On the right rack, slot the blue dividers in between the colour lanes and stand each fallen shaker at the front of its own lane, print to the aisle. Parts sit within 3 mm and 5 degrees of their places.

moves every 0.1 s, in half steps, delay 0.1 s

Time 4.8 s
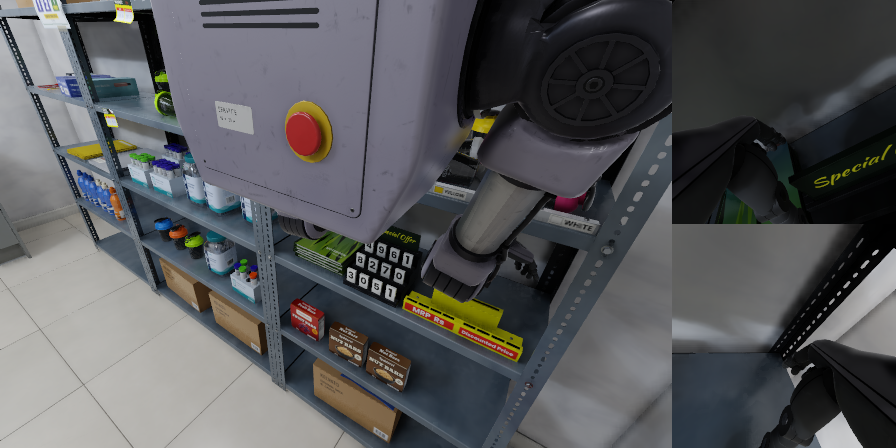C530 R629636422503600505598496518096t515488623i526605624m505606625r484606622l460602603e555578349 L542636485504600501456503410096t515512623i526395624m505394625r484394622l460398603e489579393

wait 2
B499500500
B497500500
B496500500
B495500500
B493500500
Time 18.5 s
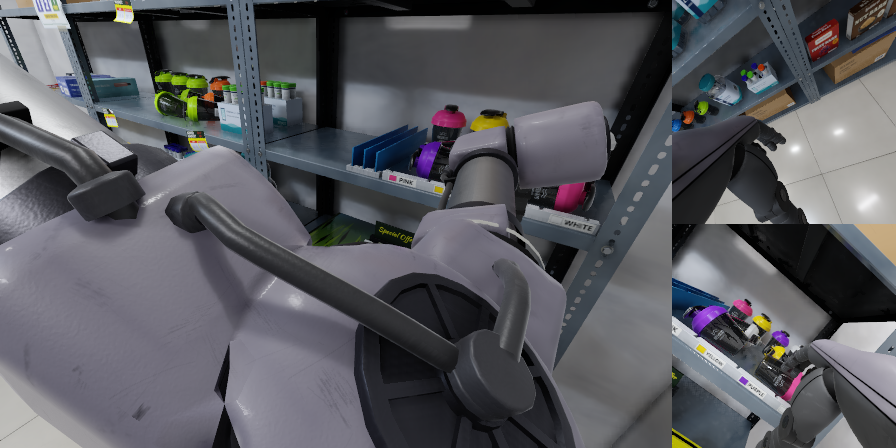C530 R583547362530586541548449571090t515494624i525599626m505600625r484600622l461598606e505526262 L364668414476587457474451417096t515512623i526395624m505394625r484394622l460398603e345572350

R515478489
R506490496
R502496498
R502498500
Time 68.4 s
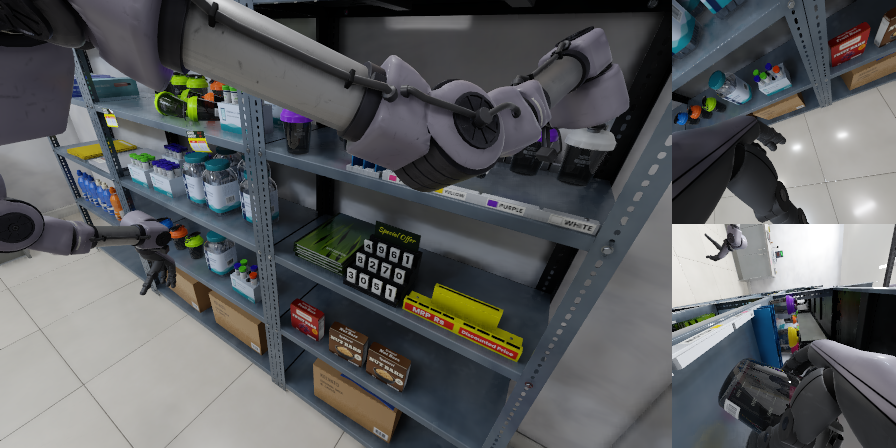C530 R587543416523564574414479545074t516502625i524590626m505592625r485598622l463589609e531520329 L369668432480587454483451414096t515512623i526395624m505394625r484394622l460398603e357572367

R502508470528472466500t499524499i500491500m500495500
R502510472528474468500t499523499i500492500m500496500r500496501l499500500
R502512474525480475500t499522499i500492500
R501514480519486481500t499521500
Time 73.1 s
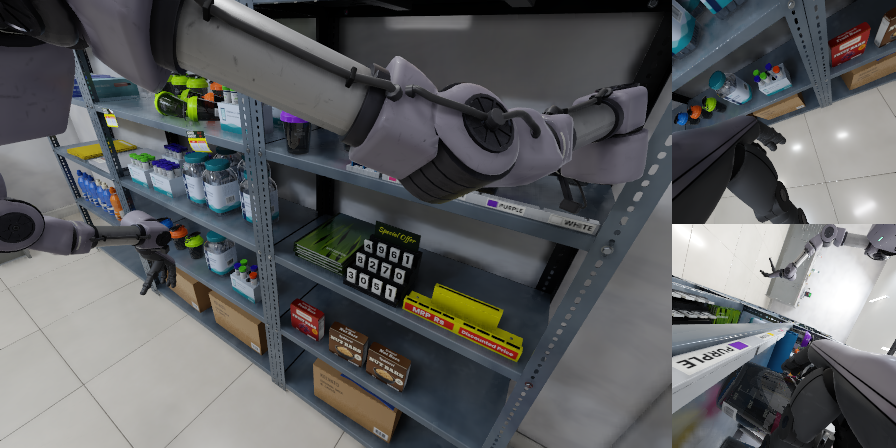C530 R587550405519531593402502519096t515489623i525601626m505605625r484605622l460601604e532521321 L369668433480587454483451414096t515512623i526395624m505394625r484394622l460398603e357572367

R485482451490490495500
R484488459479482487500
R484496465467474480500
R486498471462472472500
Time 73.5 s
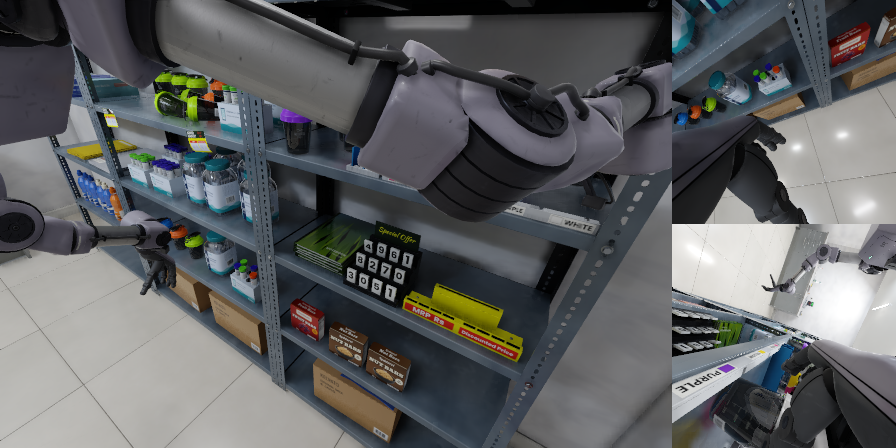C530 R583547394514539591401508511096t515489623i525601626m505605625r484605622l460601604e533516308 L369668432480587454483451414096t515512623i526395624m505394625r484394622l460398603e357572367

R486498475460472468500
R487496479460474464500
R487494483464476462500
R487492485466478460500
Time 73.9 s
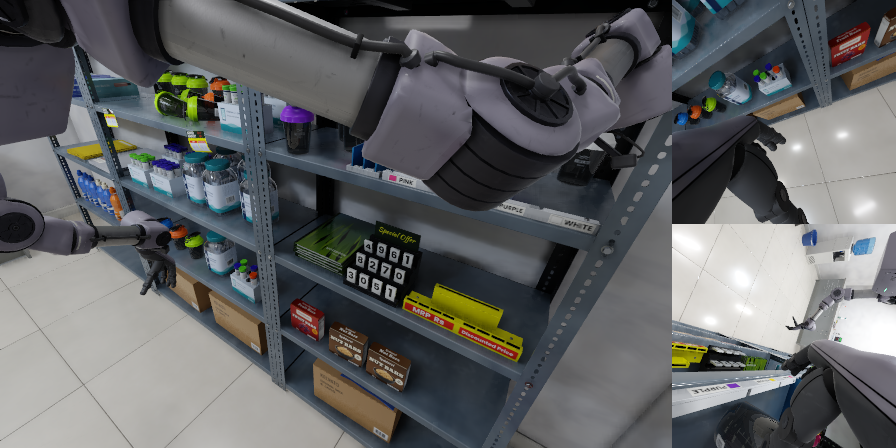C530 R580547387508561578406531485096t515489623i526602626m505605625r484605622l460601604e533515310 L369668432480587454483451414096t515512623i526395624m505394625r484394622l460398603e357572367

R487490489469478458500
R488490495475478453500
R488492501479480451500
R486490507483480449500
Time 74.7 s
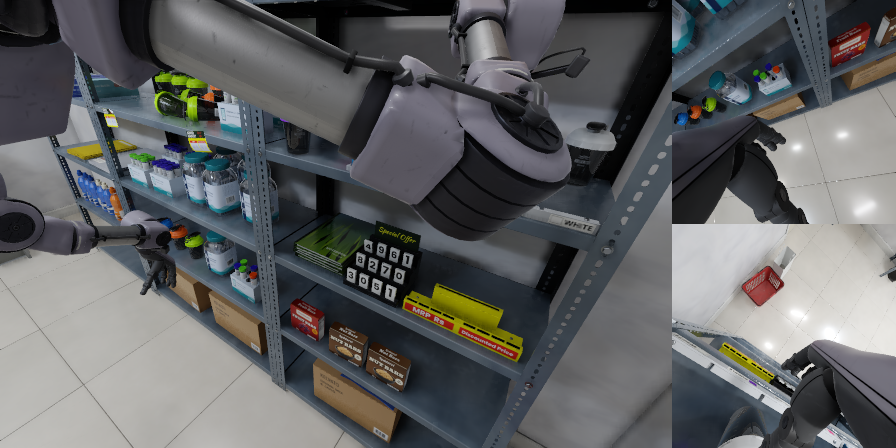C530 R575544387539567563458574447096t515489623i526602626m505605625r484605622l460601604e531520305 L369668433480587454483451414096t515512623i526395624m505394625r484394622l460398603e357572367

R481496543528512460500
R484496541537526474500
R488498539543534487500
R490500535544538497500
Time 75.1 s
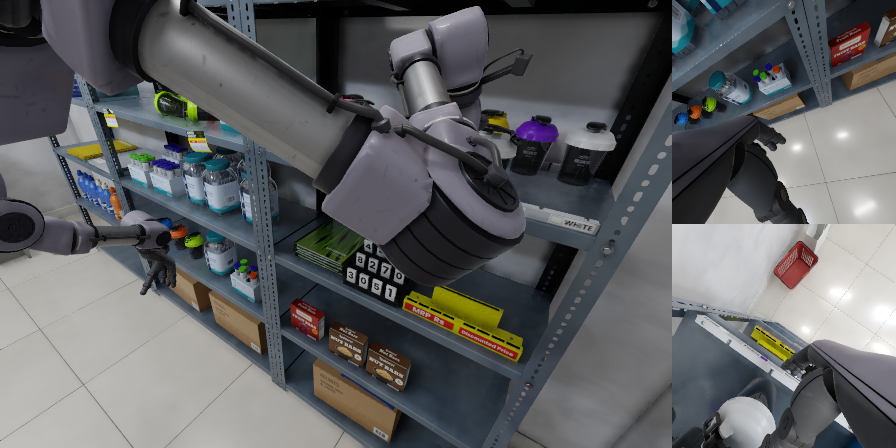C530 R572542396562540567480591464096t515489623i526602626m505605625r484605622l460601604e525532305 L369668432480587454483451414096t515512623i526395624m505394625r484394622l460398603e357572367

R494500530542540506500
R496500528543542510500
R498500526541540512500
R497502524539540514500
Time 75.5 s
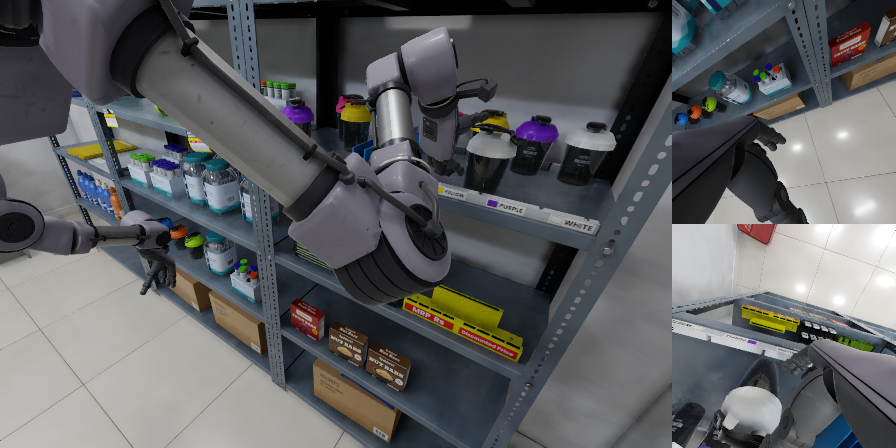C530 R572541402580521555472596503096t515489623i526602626m505605625r484605622l460601604e516544312 L369668432480587454483451414096t515512623i526395624m505394625r484394622l460398603e357572367

R497500524537542514500
R499498524535542516500
R499498524537542516500
R501498522535542516500
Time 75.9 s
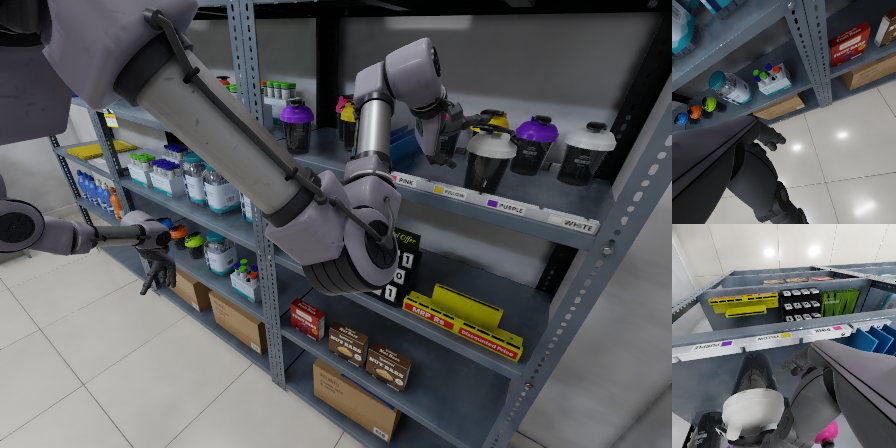C530 R572541407593519533468586540096t515489623i526602625m505605625r484605622l460601604e508553324 L369668432480587454483451414096t515512623i526395624m505394625r484394622l460398603e357572367

R501498520533544516500
R503496522533546516500
R503498522531546514500
R505498522531548514500
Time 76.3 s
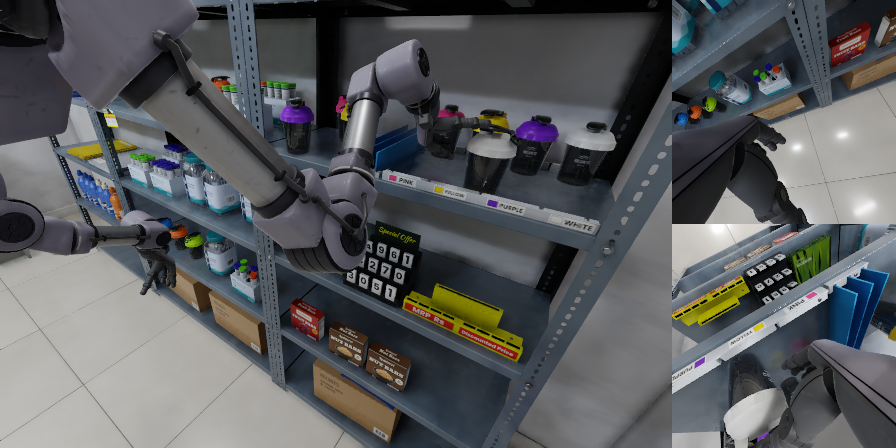C530 R572540411597525507477568569096t515489623i526602625m505605625r484605622l460601604e500556337 L369668432480587454483451414096t515512623i526395624m505394625r484394622l460398603e357572367

R505498522529548512500
R507496522527548510500
R507496524529550510500
R507498524526550506500
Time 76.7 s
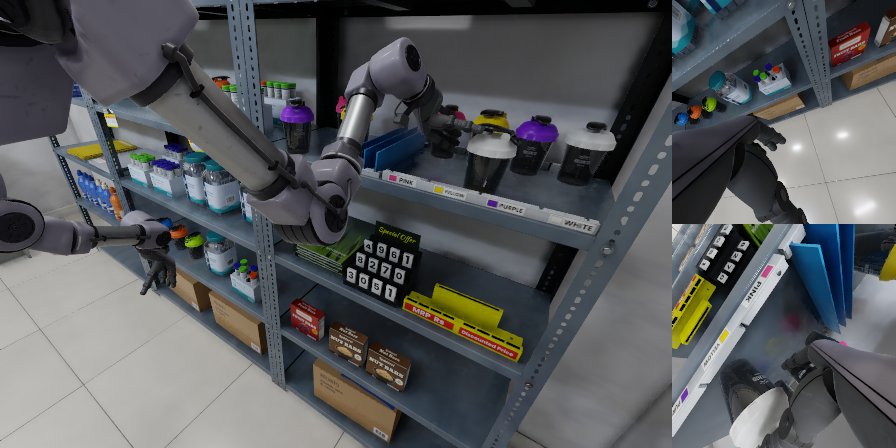C530 R574540414591536478501550587096t515489623i526603625m505605625r484605622l460601604e495554352 L369668432480587454483451414096t515512623i526395624m505394625r484394622l460398603e357572367

R507498522524552503500
R509498521522552501500
R511500521520552497500
R511500521519552491500
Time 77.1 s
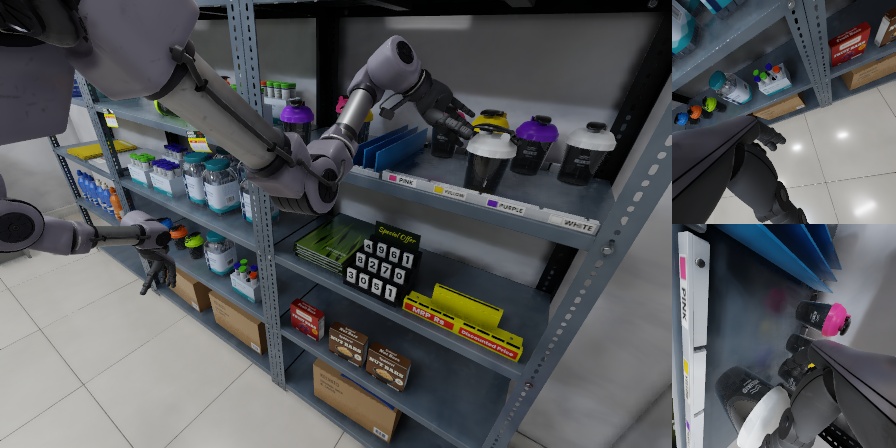C530 R575540418575546452535533588096t515489623i526603625m505605625r484605622l460601604e492547365 L369668432480587454483451414096t515512623i526395624m505394625r484394622l460398603e357572367

R509500521517550487500
R511502523515548483500
R511502521513542479500
R509504517511534479500
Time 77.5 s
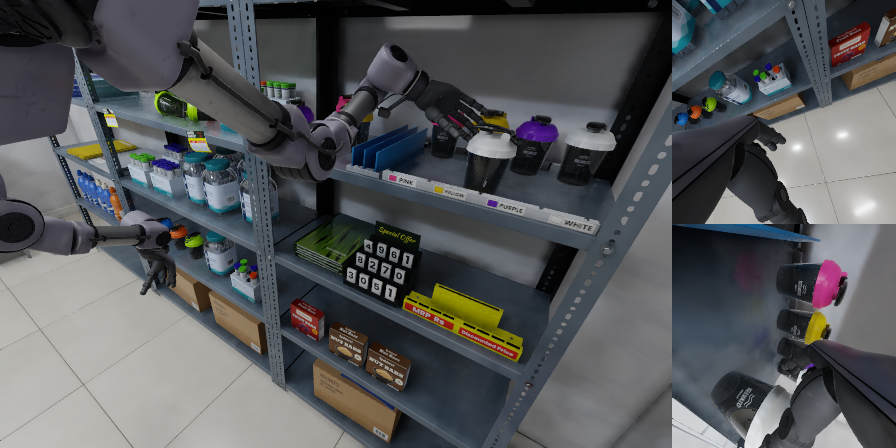C530 R577540422557547432569517570096t515489623i526603625m505605625r484605622l460601604e491537376 L369668432480587454483451414096t515512623i526395624m505394625r484394622l460398603e357572367

R507504514509526479500
R505502510505516484500
R502502506504508492500
R502502502502504496500
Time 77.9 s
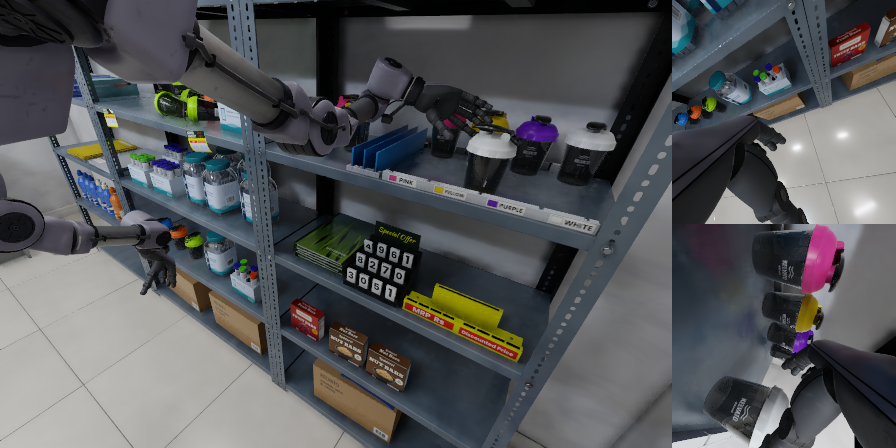C530 R578540425549544425584502555096t515489623i526603625m505605625r484605622l460601604e491529382 L369668432480587454483451414096t515512623i526395624m505394625r484394622l460398603e357572367

hold
hold
R500500502
hold
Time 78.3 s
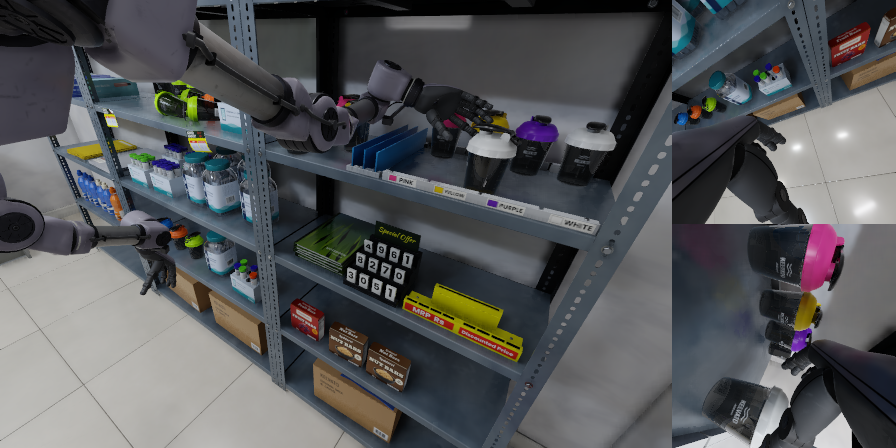C530 R578540425548544424585500553096t515489623i526603625m505605625r484605622l460601604e492528383 L369668432480587454483451414096t515512623i526395624m505394625r484394622l460398603e357572367

R500500500
hold
hold
hold
R504504496
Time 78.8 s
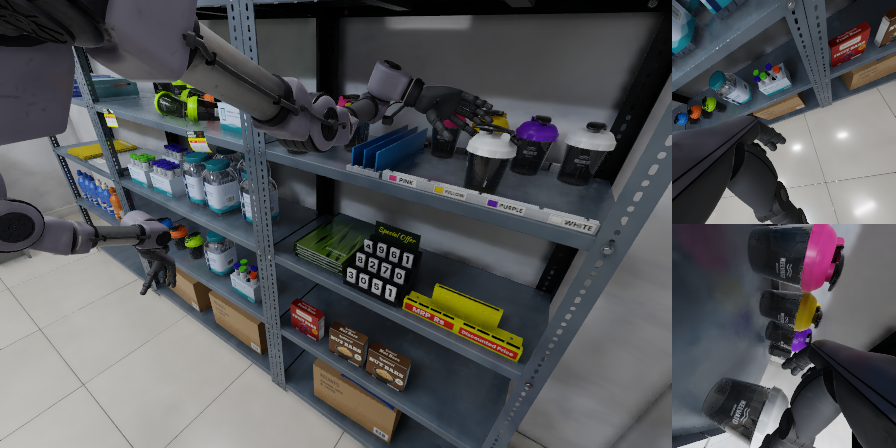C530 R578540425548544424584500554096t515489623i526603625m505605625r484605622l460601604e492528383 L369668432480587454483451414096t515512623i526395624m505394625r484394622l460398603e357572367

R507508490
R513514479
R520520471
R524524465
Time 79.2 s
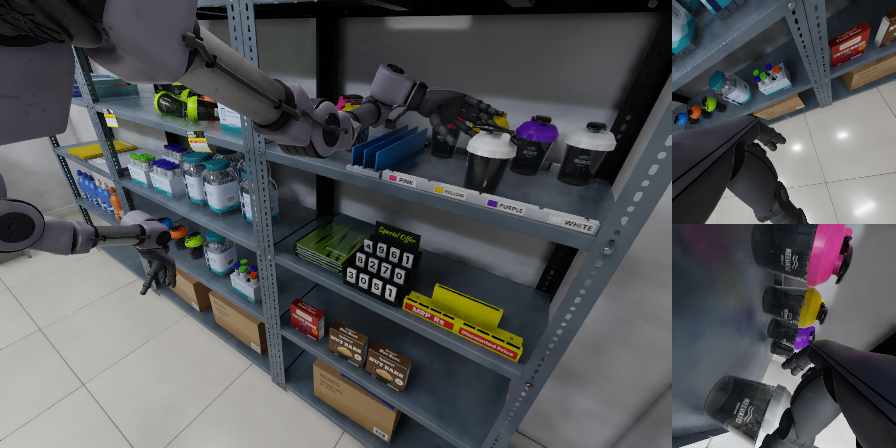C530 R580543422548544424584500554096t515489623i526603625m505605625r484605622l460601604e492530381 L369668433480587454483451414096t515512623i526395624m505394625r484394622l460398603e357572367

R524524463
R522524465500502498500
R518520471
R513514479500500500500
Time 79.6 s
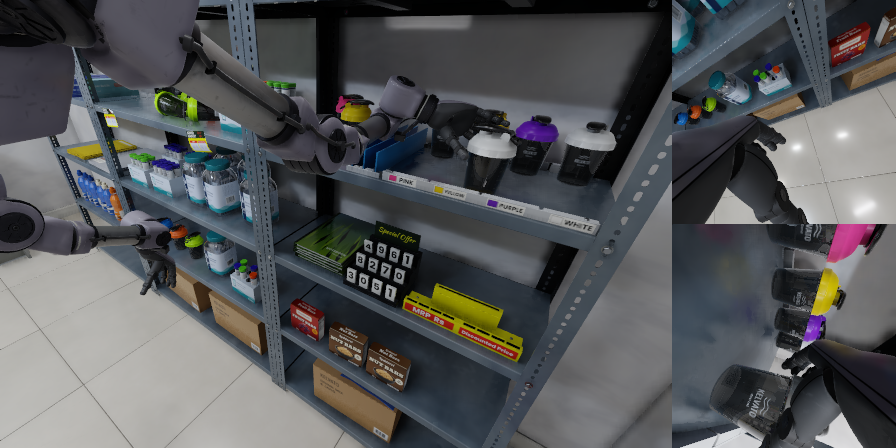C530 R585548414548543424585500553096t515489623i526603625m505605625r484605622l460601604e495535375 L369668432480587454483451414096t515512623i526395624m505394625r484394622l460398603e357572367

R509508485
R506504494
hold
hold
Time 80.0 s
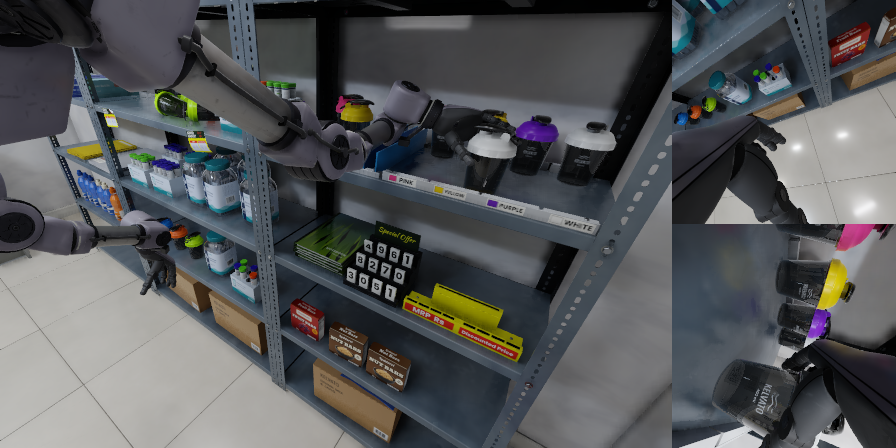C530 R587550412548544424585500553096t515489623i526603625m505605625r484605622l460601604e496537372 L369668432480587454483451414096t515512623i526395624m505394625r484394622l460398603e357572367

hold
Rt500508501i500497500m500497500r500496500l500499501
Rt500509501i499494500m500493500r501493500l501496502
Rt500508501i499491500m500490500r501490500l501493503
Rt500506500i499493499m500489500r500495500
Rt500505500i500499499m500495500r500499500l501496502
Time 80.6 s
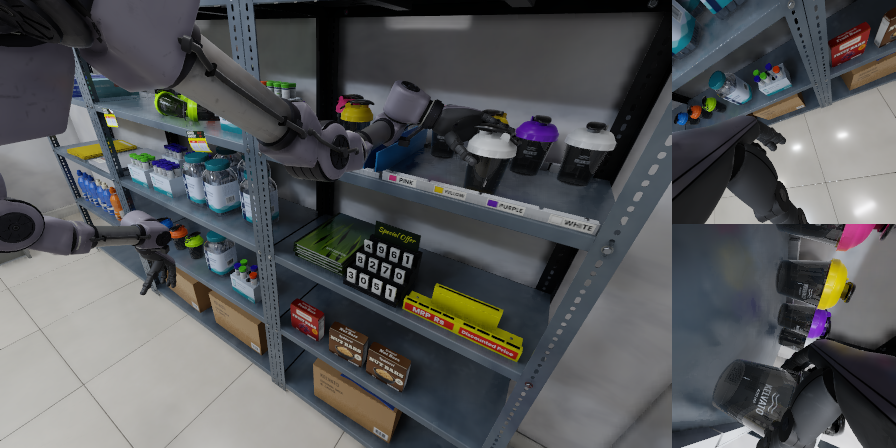C530 R587550412548544424585500553085t515497624i525596626m505599625r485599622l462596606e496537372 L369668432480587454483451414096t515512623i526395624m505394625r484394622l460398603e357572367

Rt500501500i500498500m500496500
Rt500513501i500495501r500498500l501497501
Rt500519501i499491501m500496500r500497501
R500494500t500521501i499492501r500496501
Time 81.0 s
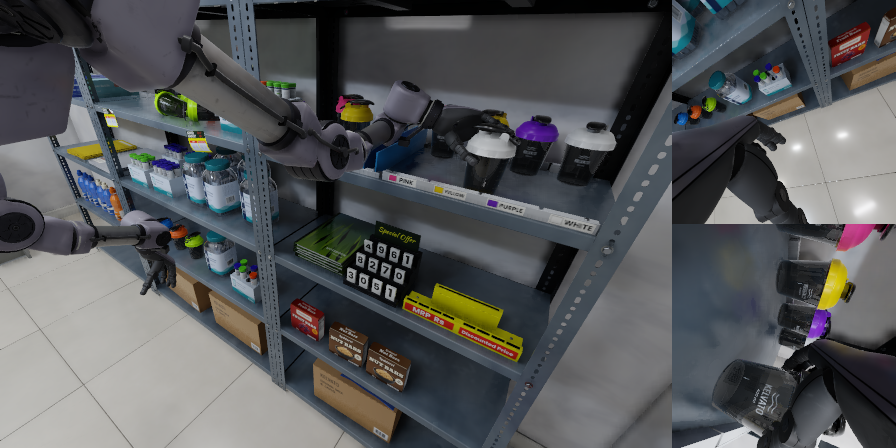C530 R587550412548544424585500553079t515498624i525593626m505593625r485599621l463591608e496537372 L369668432480587454483451414096t515512623i526395624m505394625r484394622l460398603e357572367

R500484500i499491500m500495499
R502472500500498502500t501521500i499489500m500493500l500499500
R506460498500498504500t501524499i499487500m500492500
R518458497499492512500
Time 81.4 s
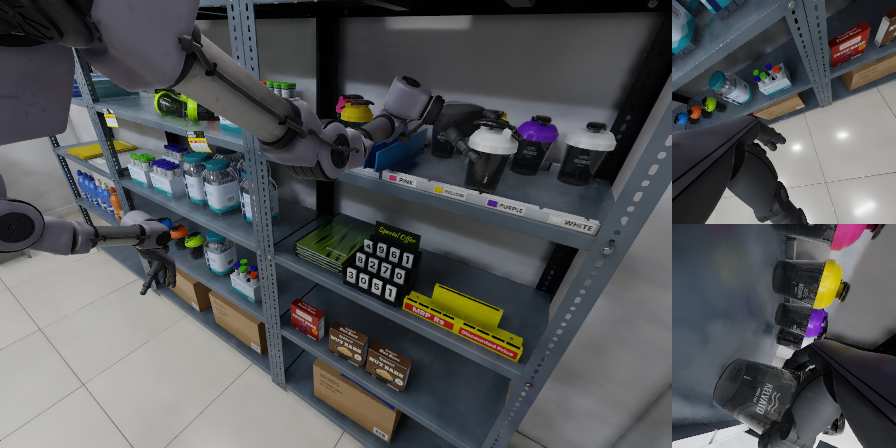C530 R587547412548544424584500554075t515501625i525591626m505593625r485599622l463588609e497537373 L369668432480587454483451414096t515512623i526395624m505394625r484394622l460398603e357572367

R534468496497482522500t501523499i499488500
R548482491498472530500t501522499i499489500
R557488489498464534500t501521499m500494499
R563490488496456532500t500519500i499491500
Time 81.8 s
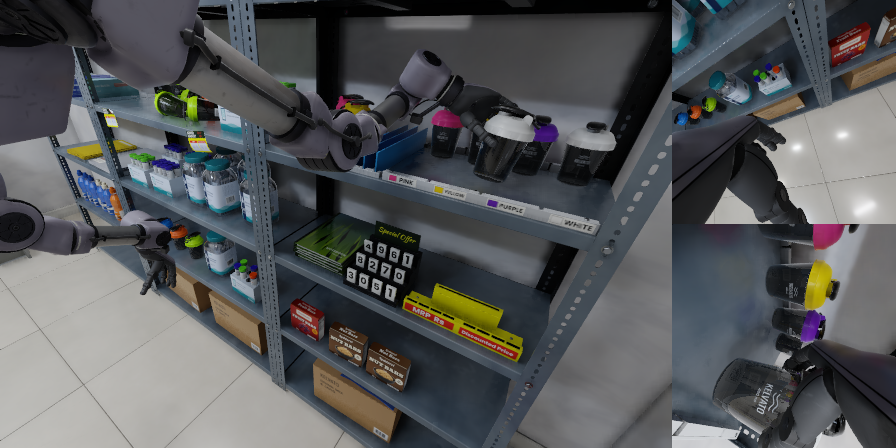C530 R594540411550550430576514564075t515501625i525591626m505592626r485599622l463587609e502533372 L369668432480587454483451414096t515512623i526395624m505394625r484394622l460398603e357572367

R567490488498450528500t500517501i500492501m500495500r500497500
R563496486499448522500t500513500i500494500m500497500
R561500484501446518500t500511500i500495500
R563500482505446512500t500513500i500494500m500496500r500496501
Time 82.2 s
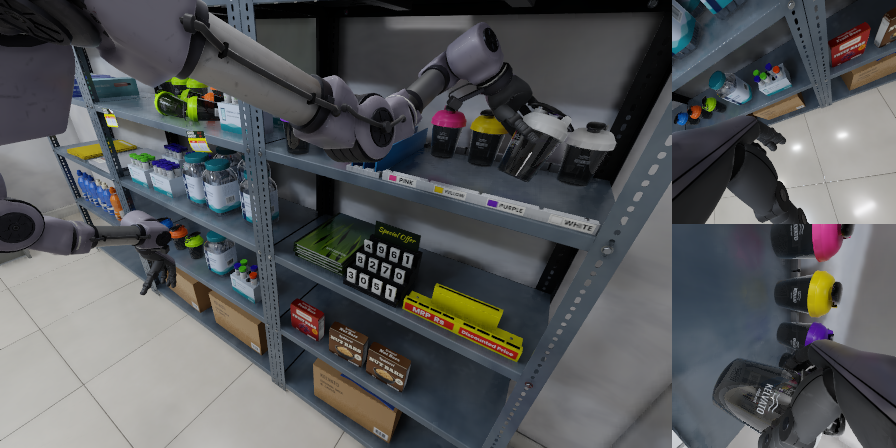C530 R609539409560561448544529585076t515501625i525591626m505593625r485599621l463587609e513526365 L369668432480587454483451414096t515512623i526395624m505394625r484394622l460398603e357572367

R561500482508448506500t500514501i500493501
R557502483510450499500t500511501i500495501m500497500r500498501
R557504481514452493500t500508501i500496501m500498500r500499500
R555506479517458489500t500510501m500497500r500498500
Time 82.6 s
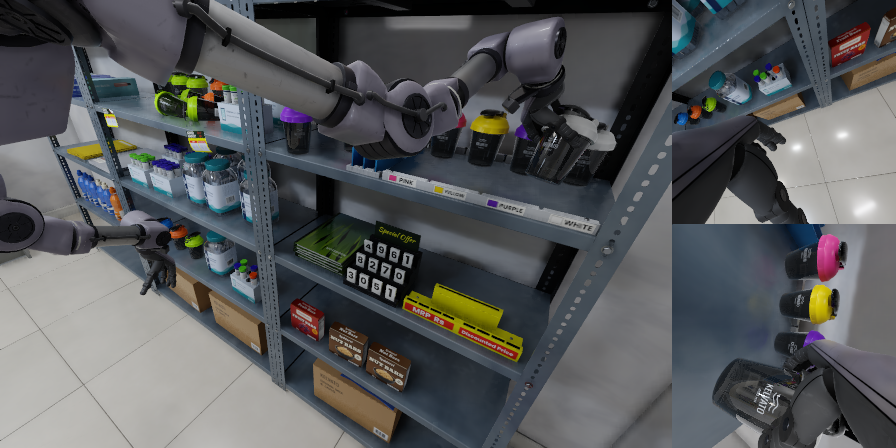C530 R622539406572565478505527596076t515501624i525591626m505593625r485599622l463587609e523521354 L369668432480587454483451414096t515512623i526395624m505394625r484394622l460398603e357572367

R553506477521464485500t500515500i500492500m500495500
R551508477525470481500t501520500i499490500m500494500r500496501
R547512477527478478500t501523500i499489500m500493500r500495501
R539516480525486481500t501520500m500494500
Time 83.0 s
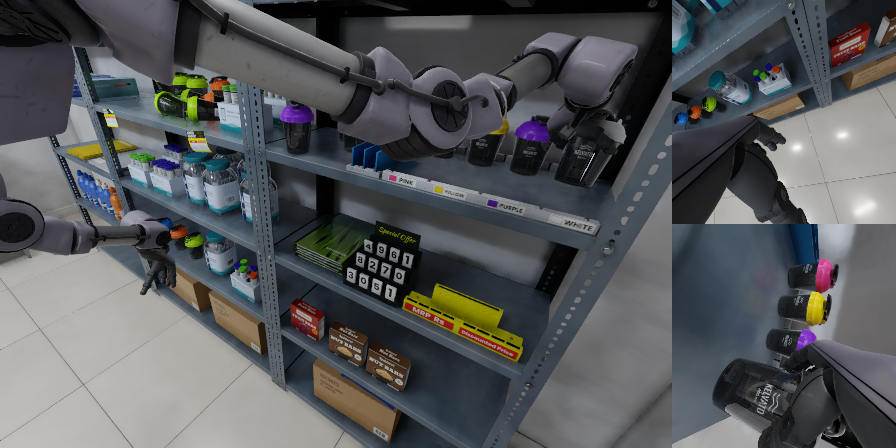C530 R634540403582557509480513597076t515501624i525591626m505592625r485599622l463587609e529517343 L369668432480587454483451414096t515512623i526395624m505394625r484394622l460398603e357572367

R533520482521494483500t501518500i499491500r500497500
R521522489515500489500t501516501i500492501m500495500
R510526495t500515501i500493501m500496500
R502522500t500513501i500494501
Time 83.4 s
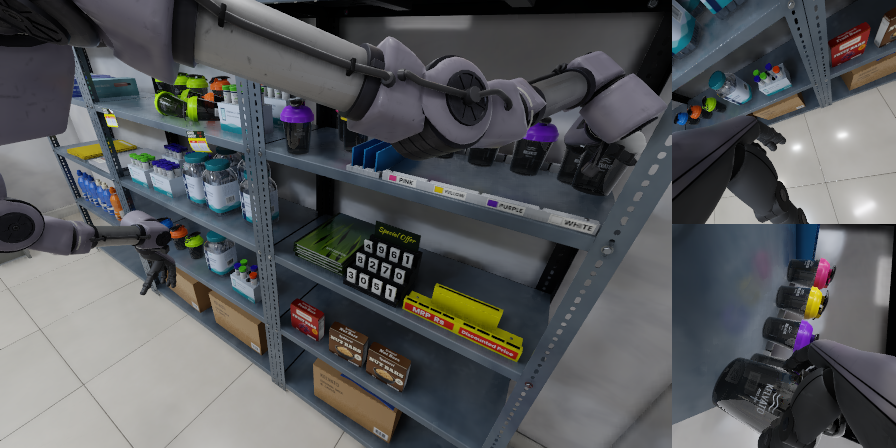C530 R642543400587544522475500597076t515501625i525591626m505592625r485599622l463587609e531515339 L369668432480587454483451414096t515512623i526395624m505394625r484394622l460398603e357572367

Rt500516500i500492500r500496501
Rt500524499i499488500m500493499r500495501
R500500500t501527499i499487500
Rt501526499
